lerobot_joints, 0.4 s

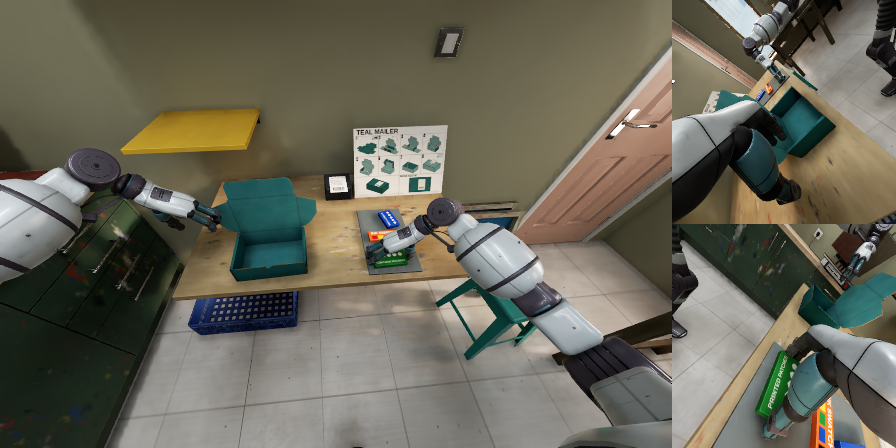R joints 38 43 -26 101 79 -77 -69, 609 -232 826, 14 2 -99, -4 100 1, 118, tips 21 -9 153, 30 129 153, 6 129 154. L joints 58 64 -39 96 102 -72 -78, 664 387 985, 25 0 -97, 3 100 1, 80, tips 21 -8 153, 30 -108 155, 6 -108 155. Torso joints 517. Base. Head -4 47. Camera 169 -6 1489, 68 -5 -73, -7 -100 0
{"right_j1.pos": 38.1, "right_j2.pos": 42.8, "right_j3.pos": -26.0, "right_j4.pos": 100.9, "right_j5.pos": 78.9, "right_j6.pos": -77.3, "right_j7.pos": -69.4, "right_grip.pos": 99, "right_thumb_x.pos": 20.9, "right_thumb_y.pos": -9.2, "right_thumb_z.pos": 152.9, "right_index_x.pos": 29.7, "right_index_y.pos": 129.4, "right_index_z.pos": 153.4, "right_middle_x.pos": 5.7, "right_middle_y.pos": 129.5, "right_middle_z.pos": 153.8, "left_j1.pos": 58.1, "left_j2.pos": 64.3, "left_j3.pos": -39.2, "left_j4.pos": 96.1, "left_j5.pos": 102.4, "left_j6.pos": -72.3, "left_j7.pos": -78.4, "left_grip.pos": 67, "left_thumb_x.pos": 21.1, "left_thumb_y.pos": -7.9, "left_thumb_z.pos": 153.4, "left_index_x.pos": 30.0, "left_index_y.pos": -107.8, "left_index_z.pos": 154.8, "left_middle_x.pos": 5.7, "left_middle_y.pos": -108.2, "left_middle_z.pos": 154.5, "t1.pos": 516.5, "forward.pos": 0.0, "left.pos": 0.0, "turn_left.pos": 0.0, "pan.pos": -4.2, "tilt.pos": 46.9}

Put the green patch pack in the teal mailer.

{"right_j1.pos": 38.5, "right_j2.pos": 42.9, "right_j3.pos": -25.8, "right_j4.pos": 101.5, "right_j5.pos": 79.3, "right_j6.pos": -77.8, "right_j7.pos": -68.7, "right_grip.pos": 86, "right_thumb_x.pos": 20.9, "right_thumb_y.pos": 0.8, "right_thumb_z.pos": 154.9, "right_index_x.pos": 29.8, "right_index_y.pos": 120.4, "right_index_z.pos": 156.8, "right_middle_x.pos": 5.7, "right_middle_y.pos": 125.5, "right_middle_z.pos": 154.8, "left_j1.pos": 58.1, "left_j2.pos": 64.3, "left_j3.pos": -39.1, "left_j4.pos": 96.1, "left_j5.pos": 102.4, "left_j6.pos": -72.2, "left_j7.pos": -78.4, "left_grip.pos": 67, "left_thumb_x.pos": 21.1, "left_thumb_y.pos": -8.2, "left_thumb_z.pos": 153.4, "left_index_x.pos": 29.9, "left_index_y.pos": -108.0, "left_index_z.pos": 154.8, "left_middle_x.pos": 5.8, "left_middle_y.pos": -108.0, "left_middle_z.pos": 154.6, "t1.pos": 516.5, "forward.pos": 0.0, "left.pos": -0.1, "turn_left.pos": 0.0, "pan.pos": -4.3, "tilt.pos": 46.9}
